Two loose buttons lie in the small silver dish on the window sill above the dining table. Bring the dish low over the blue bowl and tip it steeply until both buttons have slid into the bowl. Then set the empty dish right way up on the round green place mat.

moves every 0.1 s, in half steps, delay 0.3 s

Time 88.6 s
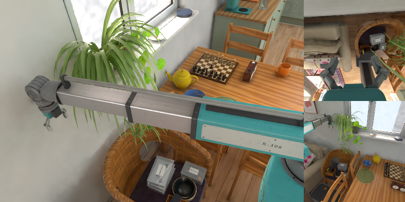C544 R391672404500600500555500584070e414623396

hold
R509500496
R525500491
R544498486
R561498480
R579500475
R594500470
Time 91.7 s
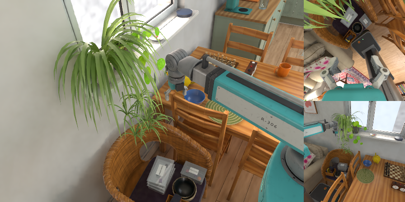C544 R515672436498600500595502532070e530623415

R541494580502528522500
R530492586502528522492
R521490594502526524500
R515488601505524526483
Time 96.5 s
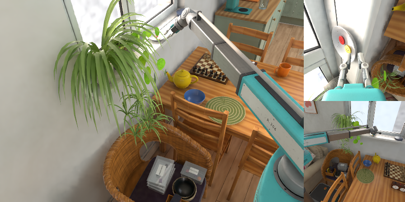C544 R511676580437572528566569471015e548641542

hold
R500500500
R500500500498500500485
hold
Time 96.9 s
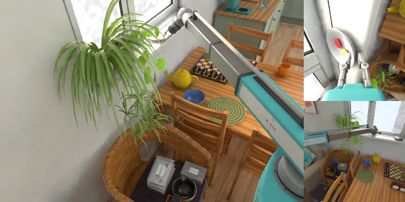C544 R509679581443578525572563469015e543641544

R500500500500500500500
hold
hold
hold
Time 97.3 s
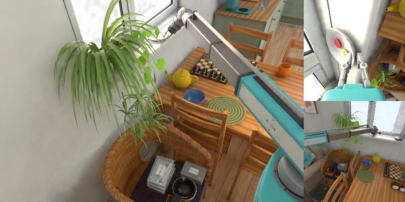C544 R509679581443578525572562469007e543641545

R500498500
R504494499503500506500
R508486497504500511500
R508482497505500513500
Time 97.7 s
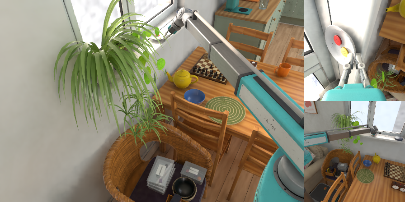C544 R509679581443578525572562469003e543641545

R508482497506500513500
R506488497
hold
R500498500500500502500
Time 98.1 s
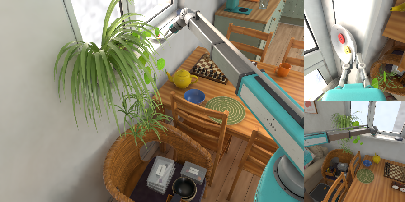C544 R510677581437573527567569471005e546641543

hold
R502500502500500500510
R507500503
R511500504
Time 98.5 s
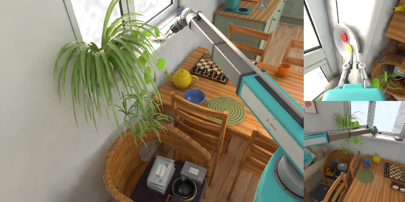C544 R511676581435571528565571472005e548641542

R513500504
R511498504498500500500
R507498503
hold
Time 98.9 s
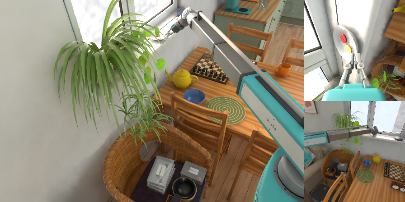C544 R512676581435571528565571472002e549641543

hold
hold
hold
hold
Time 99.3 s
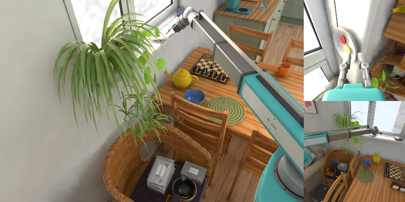C544 R514676582435571528565571472015e550641544

R496506501499500496500
R490512502496500491500
R487516505495498487500
R489516506495498487500
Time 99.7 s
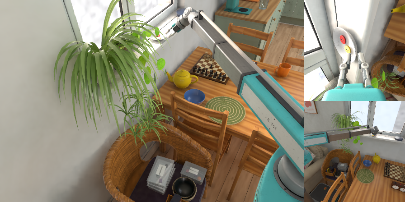C544 R513676582435571528565570472015e550641544

R492512503496500491500
R494506501497500494500
R496502501497500496500
hold
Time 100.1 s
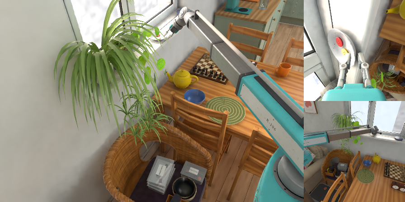C544 R511679583442577525571563470015e545641546

hold
R500502500500500500485
hold
hold
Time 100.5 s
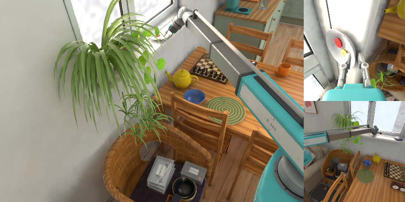C544 R510680583444579524573561469015e543641547

hold
hold
hold
R500498500500500502500
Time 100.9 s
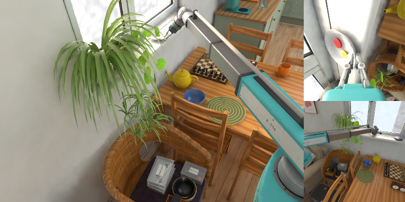C544 R510680583444579524573561469003e543641547

R504492499503500506500
R508486497506500511500
R509482494506500513500
R508482497505500513500
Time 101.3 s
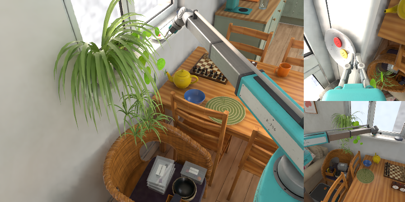C544 R510680583443579524572562469002e544641547

R506488499504500509500
hold
R500496500
hold
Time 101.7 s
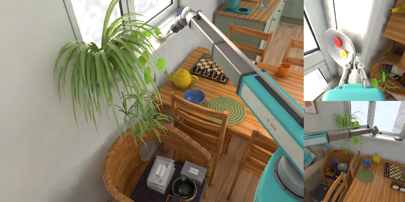C544 R512677582436572527567569472002e548641545

R502498498
R513498492500502500500
R528498485500506500500
R546498471500514500500
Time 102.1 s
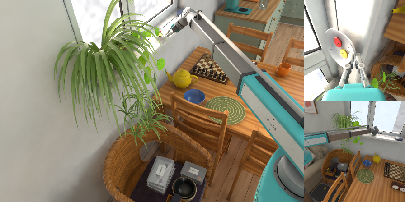C544 R512676582436572527566570472002e549641544

R558498461500520500500
R562498452500528500500
R564498448500534500500
R557500447500536500500
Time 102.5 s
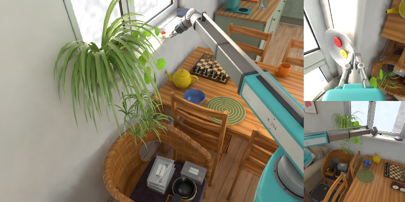C544 R519676578438572532564570467002e553641539

R551500448500536498500
R546504451498536498500
R540506454495536497500
R537508457495536495500
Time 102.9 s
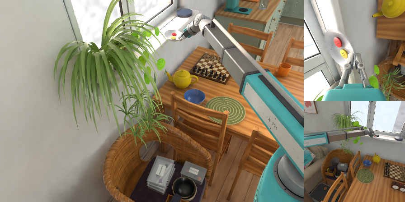C544 R533676566448572547553570452002e562641521

R535508457495536495500
R533508457493536495500
R531508460493536495500
R530508462493536497500
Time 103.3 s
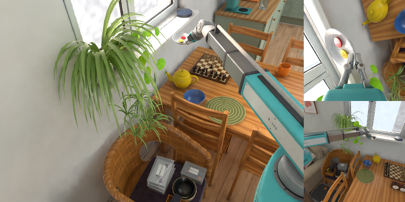C544 R542678556465575556540566436002e564641506

R528508462491536498500
R526506463493536497500
R524504465496536499500
R521502470496532499500
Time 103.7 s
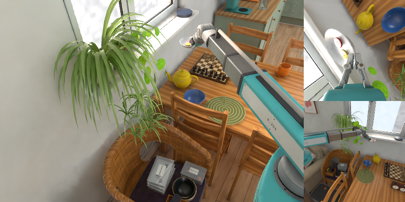C544 R549680547483579559522562424002e562641495

R518502474498526500500
R513500481500520500500
R508500486500514500500
R503498493500508500500
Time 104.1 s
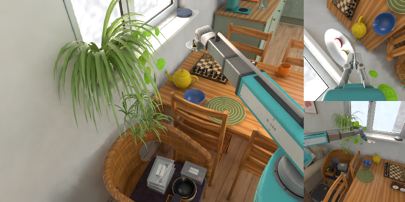C544 R554681540500581558502558419002e560641488

hold
hold
hold
R500502500
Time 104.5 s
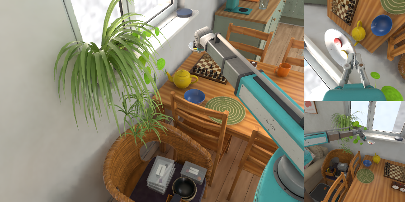C544 R555681538505581558494559419002e559641485

R502510500e500510500
R502518500e500518500
R500526500e500526500
R500532500e500532500
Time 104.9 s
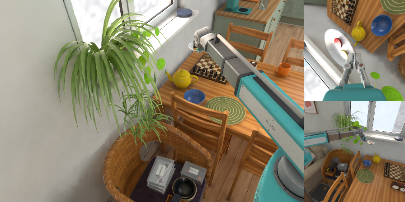C544 R555681538505581558495558419002e559641485

R500538498e500538500
R500546498e500542502
R500552500e499544504
R500556500e499544506
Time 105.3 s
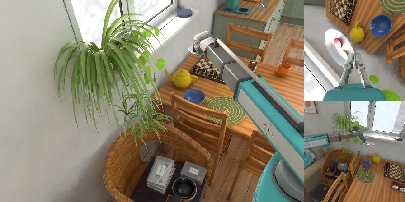C544 R555688538505581558495558419002e559647485

R500554500e499542504
R500552500e500542502
R500550500e500542500
R500552500e500542502
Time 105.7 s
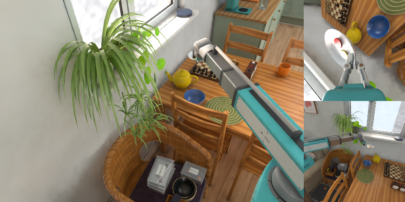C544 R555698538505582556495557418002e559657486

R500552498e500542500
R500552498e500542500
R500552500e500542502
R500552500e500542502
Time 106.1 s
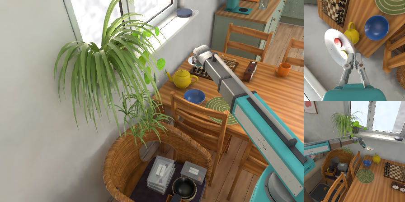C544 R555708538505582557495557418002e559667486

R500552500e500542502
R500550500e500542500
R500550500e500542500
R500550500e500542500
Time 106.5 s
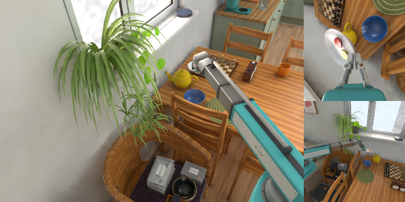C544 R555718538505582556495557418002e559677486

R500550498e500542500
R500550498e500542500
R500550500e500542502
R500552500e501542504
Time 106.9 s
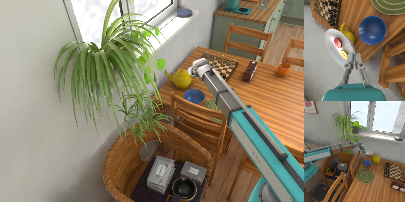C544 R555728538505582557495557418002e559687486

R502552500e500542502
R502552500504500499500e500542502
R500552500e500542502
R498550500e498542500
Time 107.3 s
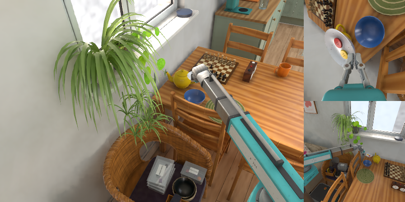C544 R555738538505582557495557418002e559697486

R500550500e500542500
R500550500e500542500
R500550498e500542500
R500548498e500542498
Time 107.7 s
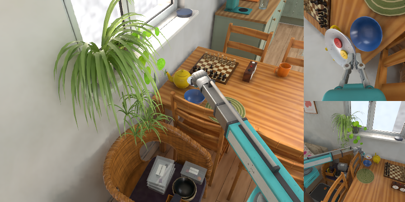C544 R555748538505582557495557418002e559707486

R500544500e500542498
R500538500e499542496
R500530500e499532496
R502518500e500520500
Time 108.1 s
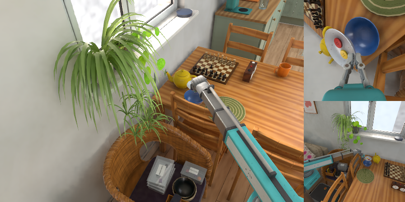C544 R555758538505582557495557418002e559717486

R502508500e500510500
R500502498
hold
hold
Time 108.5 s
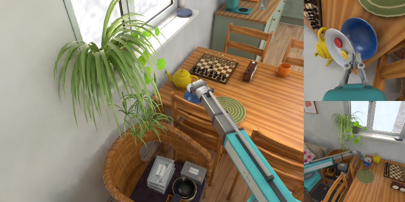C544 R555764538505581558495558419002e559724485

R500504500497500505500
R500510500490500512500
R502516498483500519500
R501516496480500524500
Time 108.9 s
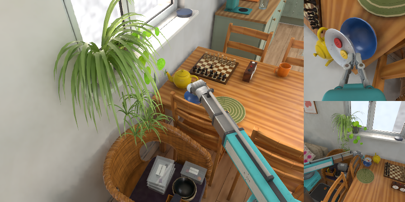C544 R555764538505582558494558419002e559724485

R501514496476500527500
R499512494477500529500
R496508491477500529500
R494504489476498527500
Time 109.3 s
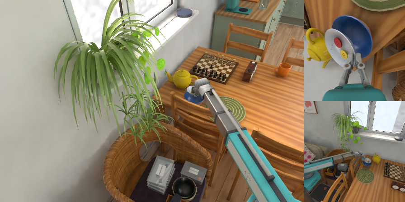C544 R555768537491588546486545412002e564724489

R492500491476500527500
R492496491475500529500
R492492491475500529500
R495488495476500527500
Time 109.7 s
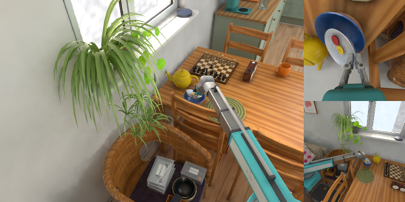C544 R554769535472591529480524405002e571724495

R495484497476500527500
R496480499475502527500
R498478500472504525500
R500478502472504524500
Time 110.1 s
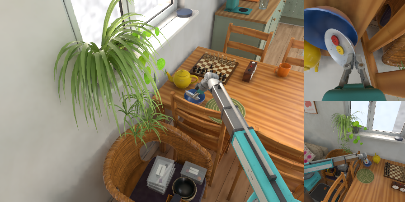C544 R553767534453587512477501403002e578724502

R501476506471506520500
R504476509469506520500
R506472513469504518500
R509470515469504518500
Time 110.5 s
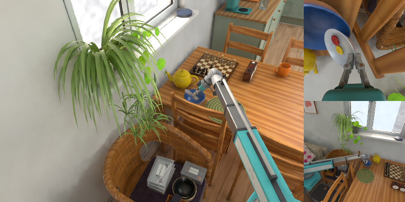C544 R552762534437578496476476406002e584724510

R512466518467504518500
R516464521469502520500
R518464521473502519500
R517464517475500517500
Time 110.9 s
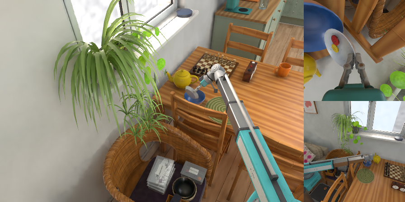C544 R554756537427565481478450416002e589724520

R517466515479500516500
R513470514484500515500
R510476508488500512500
R507482507492500510500
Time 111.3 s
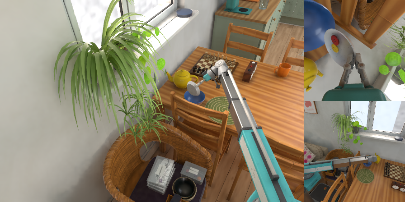C544 R558749541419550469485432429002e596724530

R505490503
R502496502
hold
hold
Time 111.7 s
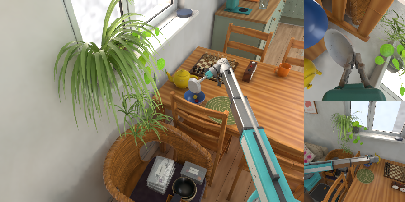C544 R560744543415540466491425434002e600724534

hold
hold
hold
hold
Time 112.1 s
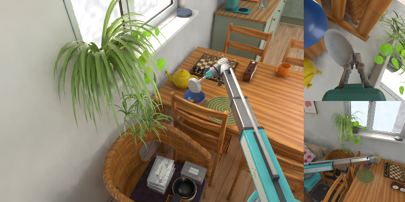C544 R560744543415540466491425434002e601724535

hold
R511506494506500497500
R526516485511502494500
R538520477519508492500
R542522474527512493500
R542520472531516494500
R540516472531518494500
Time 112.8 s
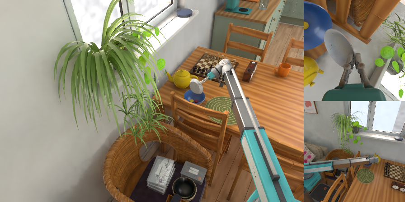C544 R564746541416544470488429430002e603724532

R536512473529518495500
R532512474531516494500
R534512475531514490500
R536514477530512486500
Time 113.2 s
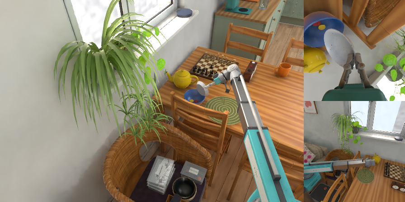C544 R573750535416553492475448418002e611724516

R541520478527508481500
R545528478524502475500
R545532479519498470500
R543532482515496469500
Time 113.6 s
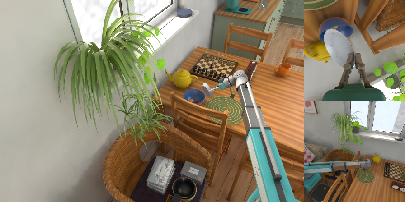C544 R580754530421559513463471412002e616724500

R541532482514494467500
R538528483516494466500
R534524484517494468500
R534520486517494468500
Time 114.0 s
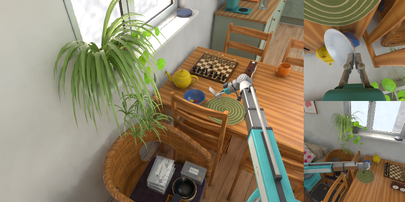C544 R590760525435573521461492408002e618724491

R530518488517494468500
R526514487517496468500
R524510487517496468500
R523506490519494468500
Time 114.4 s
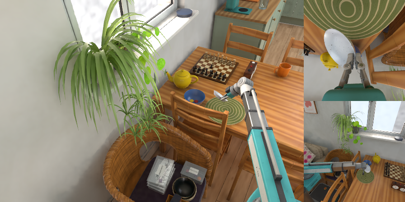C544 R599766522456585529467515407002e617724483

R519504490519494468500
R517500491519496468500
R515494493519496470500
R511492496519494470500
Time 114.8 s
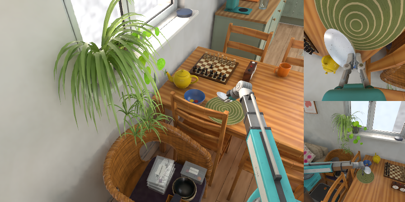C544 R603768520474588538475532409002e614724477

R508490497517494472500
R506488497516496475500
R504488497513496481500
R500490498510498488500
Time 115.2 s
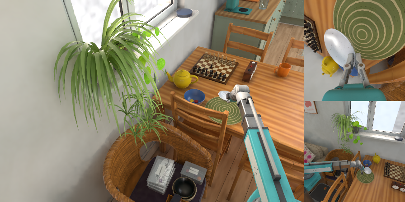C544 R606767518492586550488549414002e609724470

R500494500
R500498500502500498500
hold
hold
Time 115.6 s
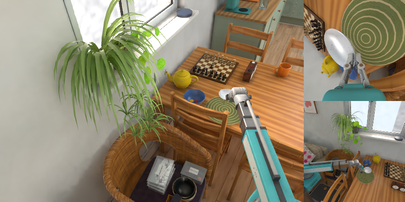C544 R607765518502582557497557418002e605724465

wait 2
R500508500e502508500
R500522500e500524500
R500536500e500536500
R500548500e500542502
